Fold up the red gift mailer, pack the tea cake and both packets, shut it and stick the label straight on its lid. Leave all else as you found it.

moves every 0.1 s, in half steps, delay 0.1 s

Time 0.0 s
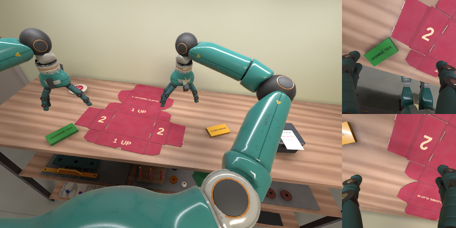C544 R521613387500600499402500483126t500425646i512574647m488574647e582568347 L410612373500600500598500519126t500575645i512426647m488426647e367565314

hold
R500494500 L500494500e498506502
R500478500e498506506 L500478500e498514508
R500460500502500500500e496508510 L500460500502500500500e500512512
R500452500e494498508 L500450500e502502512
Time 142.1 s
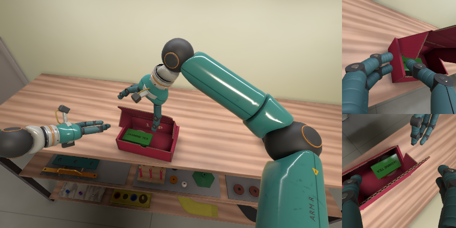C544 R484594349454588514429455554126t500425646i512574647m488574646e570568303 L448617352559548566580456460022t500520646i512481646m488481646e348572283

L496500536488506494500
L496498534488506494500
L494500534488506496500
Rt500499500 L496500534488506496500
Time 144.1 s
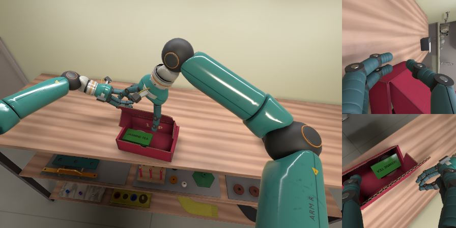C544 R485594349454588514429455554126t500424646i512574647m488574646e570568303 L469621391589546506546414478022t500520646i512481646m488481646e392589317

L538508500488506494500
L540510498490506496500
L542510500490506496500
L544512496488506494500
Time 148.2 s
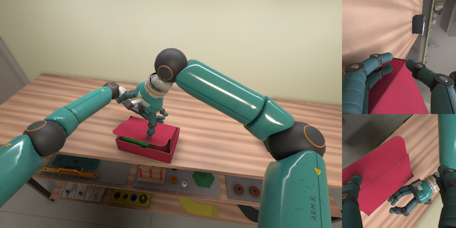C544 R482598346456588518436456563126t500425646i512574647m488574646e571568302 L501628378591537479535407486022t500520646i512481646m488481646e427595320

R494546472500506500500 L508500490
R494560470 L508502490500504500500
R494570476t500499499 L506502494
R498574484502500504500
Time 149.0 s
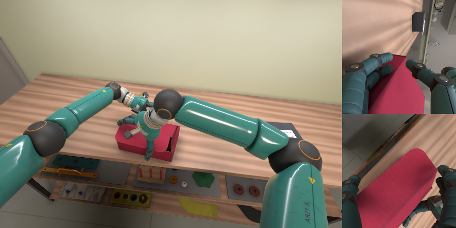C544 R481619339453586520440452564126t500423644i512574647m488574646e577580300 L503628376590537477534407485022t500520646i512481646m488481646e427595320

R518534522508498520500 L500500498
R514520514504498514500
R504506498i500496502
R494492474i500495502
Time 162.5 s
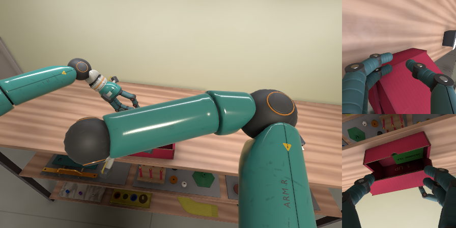C544 R483606326510579560404493526085t500448645i512551646m488551647e550552306 L469620379566575502574434488022t500520646i512481646m488481646e390575317

R500562512524472482500 L484512476500500508500
R502550512518480488500 L496512488
R502534508508488494500
R500516504
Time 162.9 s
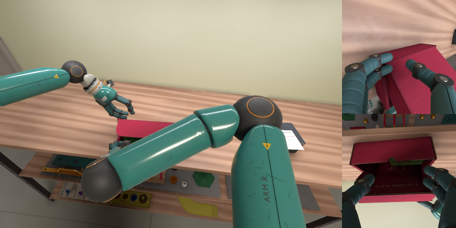C544 R484617328507568573400501508085t500448645i512551646m488551647e548558308 L466622374562578503578439488022t500520646i512481646m488482646e383572314

R500506502502498498500 Lm500499501
R500502500
R500500500500500500500
R500500500
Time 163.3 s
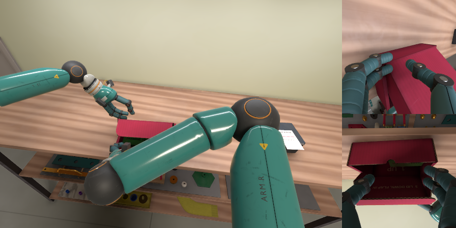C544 R483619328506568573400502507085t500448645i512551646m488551647e548559309 L466622374562578503578439488022t500520646i512481646m488482646e384572314

Lm500498501
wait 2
R502500500
hold
Lm500497501
hold
R500502508 L500502498
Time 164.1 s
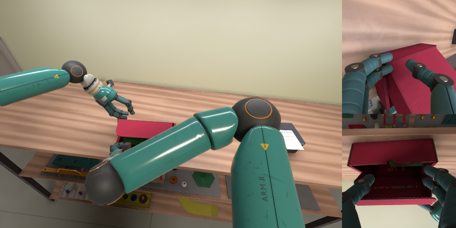C544 R484619328506568573400502507085t500448645i512551646m488551647e548559309 L466622374562578503578439487022t500520646i512481646m488482646e384572314

R506506532502500500500 L496502492500498500500
R510512554504498500500 L494504488500496500500
R510520560506496500500 L494508490
R508524558506496500500 L498510496500496500500m500499500
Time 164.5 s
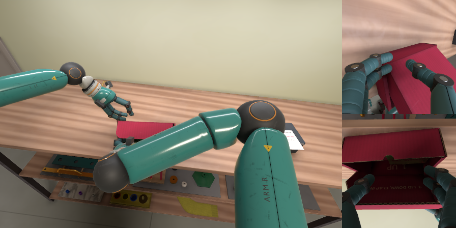C544 R485620336505566575400501506085t500448645i512551646m488551647e551560308 L465622373562578504578439489023t500520646i512481646m488480647e382572313

R506530556506498500500e512518500 L498512498e496498498
R504530554506498500500e506516502 L500512498e498498498
R504530546 Le500502500
R504526536502498500500 Lm500494503
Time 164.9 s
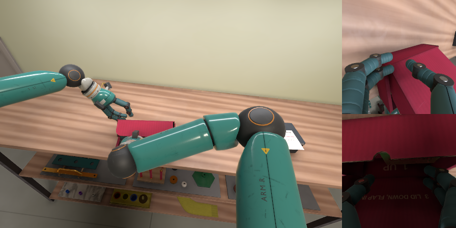C544 R486627348504563577400501504085t500448645i512551646m488551647e553564309 L464624373562578506578439490020t500520646i512481646m488484645e381571313

R502522522502498500500 Lm500493503
R500516508
R500508502 Lm500494502
hold
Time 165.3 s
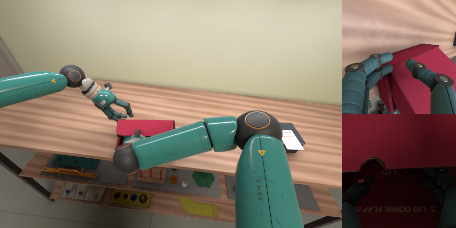C544 R486631352503562578400501503085t500448645i512550646m488551647e554568309 L465624372562578505578439490022t500520646i512481646m488482647e381572313

hold
R500504496
R500506492
R502508494i500501500
R504510496 Lm500494501
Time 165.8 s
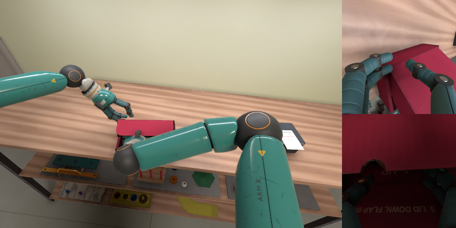C544 R486631352503562578400501503085t500448645i512551646m488551647e554568309 L465624372562578505578439490022t500520646i512481646m488481647e381572313

R510510500i500501501
R516510502
R522510502
R524510504i500496501
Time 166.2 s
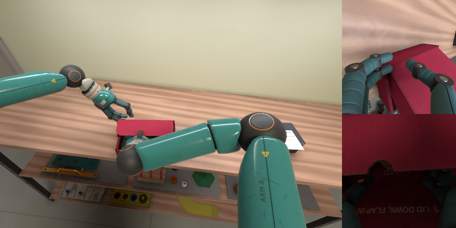C544 R488631352502562578400500503088t500448645i512556646m488551647e556568309 L465624372562578505578439490022t500520646i512481646m488481647e381572313

R524508506i500493501
R524508504i500491501
R524508504i500489501
R522508504i500488501
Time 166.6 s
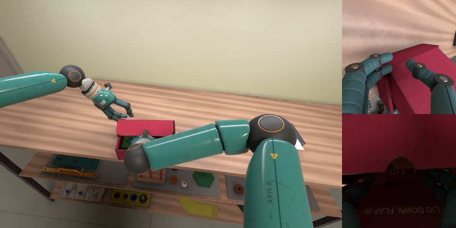C544 R492631353502562578400499503089t500448645i512558646m488551647e560568307 L465624372562578505578439490022t500520646i512481646m488481647e381572313

R516508502i500487501
Lm500495501
Ri500488501
Ri500488501
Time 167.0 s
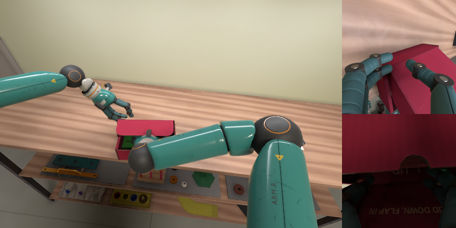C544 R494631353502562578400499503087t500448645i512553646m488551647e563568306 L465624372562578505578439490022t500520646i512481646m488481647e381572313

hold
hold
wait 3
R504512500i500494500 L500506500
R504516500 L498508500
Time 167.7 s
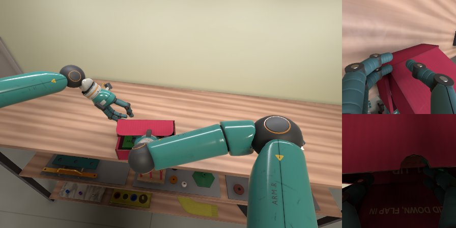C544 R494631353502562578400499503085t500448645i512549647m488551647e563568306 L465624372562578505578439490022t500520646i512481646m488481647e381572313

R508518498
R512518498i500495501 Lm500494501
R518518498i500496501
R520518498e502498498 Lm500493502
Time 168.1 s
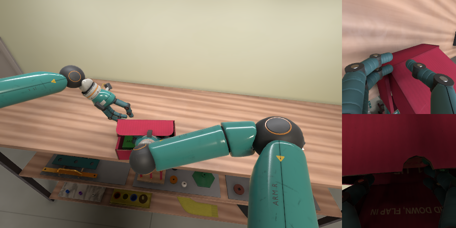C544 R495631353501561579400498503086t500448645i512551646m488551647e563569306 L465624372562578505578439490022t500520646i512481646m488482646e381572313

R522516498
R524516498i500490501 Lm500492502
R522516498i500488501 L500506498500500500500
R518516498i500487502 Lm500491503
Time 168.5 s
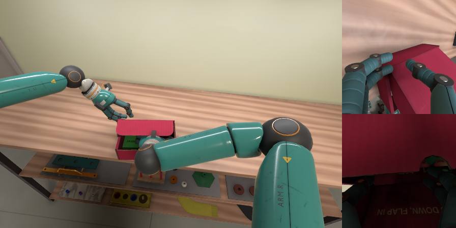C544 R498631353501562579400498503088t500448645i512556646m488551647e566568305 L465624372562578505578439490022t500520646i512481646m488482646e381572313

Ri500486502
Rt500498500i500486502
Ri500485501
Rt500497500i500485501 Lm500490503
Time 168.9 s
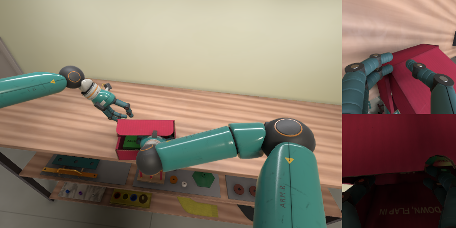C544 R498631353501562579400498503086t500450646i512554647m488551647e567568304 L465624372562578506578438490022t500520646i512481646m488482646e380572313

R508512498i500485501
R500496486i500485501
R488476472i500485500
R478466456i500490500
R476466446t500504500i500494499m500496500e474472508 Lm500489503
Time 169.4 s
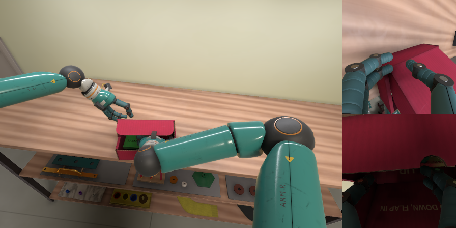C544 R498629350503562578400500503082t500447646i512541647m488551647e566566305 L465624372562578506578439490022t500520646i512481646m488482646e380572313

R478470442t500512500i500491500m500488500 L500508500
R478474440t500513500i500494500m500488500
R474480440t500511500i500495500m500488500
R470486442t500509500i500495500m500488500
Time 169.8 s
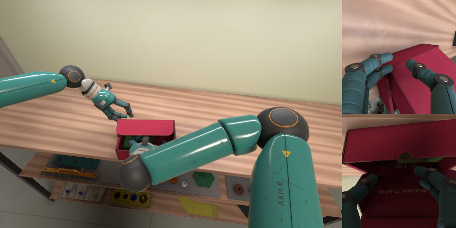C544 R493622337503562578400501503064t500456646i512533647m488542647e560561306 L465624372562578506578439490022t500520646i512481646m488482647e381572313

R468494448500496496500t500511500m500489500e444492512 Lm500489502
R466502454500492490500t500504499i500495499m500497499
R470512466498482478500t500514497i500488497m500490498
R476516480498474470500t500502500i500498500m500499500 Lm500488503
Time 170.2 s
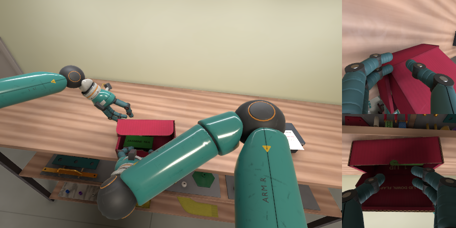C544 R486621326503562578400505500045t500467646i512528647m488531646e549560309 L465624372562578506578439490022t500520646i512481646m488482646e380572313

R480518490498468464500t500511498i500493499m500491499
R478516492498466462500t500498501i500506501m500501501 Lm500488503
R478516494498466462500i500505501
R478514496498466462500
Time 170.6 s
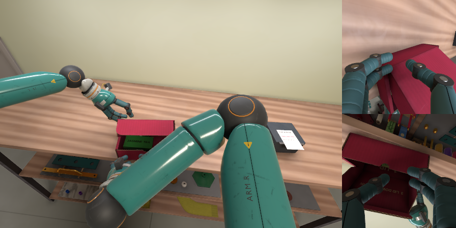C544 R481624322501562578407529478031t500475644i512522646m488525646e541558309 L465624372562578506578439490022t500520646i512481646m488481646e380572313

R478514496498466462500
R476514498498466462500
R476514500498466462500e466474494
R476512500498466462500 Lm500488503
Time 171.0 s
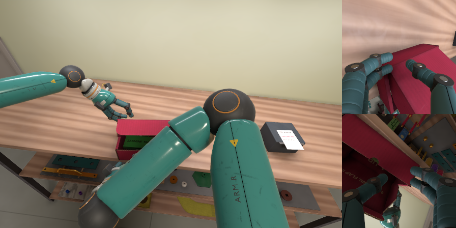C544 R477627321499563578428553456039t500471645i512527647m488528646e534554309 L465624372562578506578439490022t500520646i512481646m488481646e380572313

R476510500498468462500
R478512502496468462500
R478508504498468464500
R482508502498470468500
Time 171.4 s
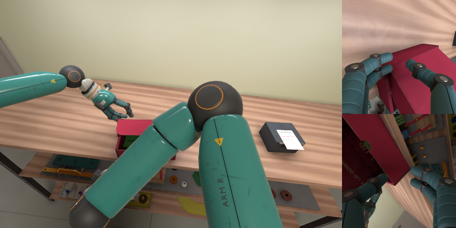C544 R471629321498564576458569441039t500471645i512528647m488528646e526549307 L465624372562578506578438490022t500520646i512481646m488481647e381572313

R488504502498482480500
R496502502
Lm500487502
hold
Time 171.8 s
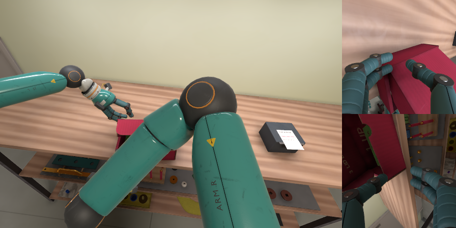C544 R469630322498565576478573436039t500471645i512528647m488528646e523547306 L465624372562578506578439490022t500520646i512481646m488481647e381572313

R500500504
R498496520492500500500
R494492540484500502500
R494492546482502504500
R496498540482502502500 Lm500488503
